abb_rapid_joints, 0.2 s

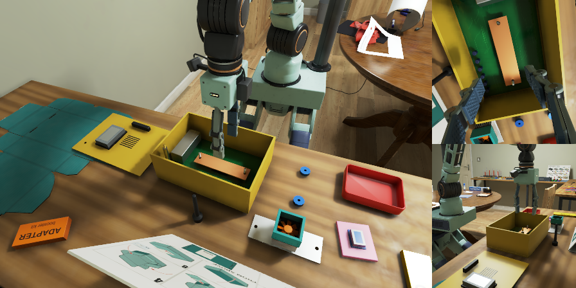R joints 23 19 18 96 -6 66 -87, 506 -71 142, 1 1 -100, -99 11 -1, 69. Torso joints 228. Base. Camera 905 56 545, -66 -25 -71, -32 95 -4
MoveAbsJ [22.8,19.1,17.6,95.8,-5.9,65.5,-87.3], vmax, fine, tool0;
g_MoveTo 69.2;
Set_torso [228.2];
Set_base [0.0,0.0,0.0];

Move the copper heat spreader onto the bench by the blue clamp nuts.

MoveAbsJ [23.8,20.0,16.6,100.8,-6.8,59.6,-88.0], vmax, fine, tool0;
Set_base [-0.1,0.0,0.0];
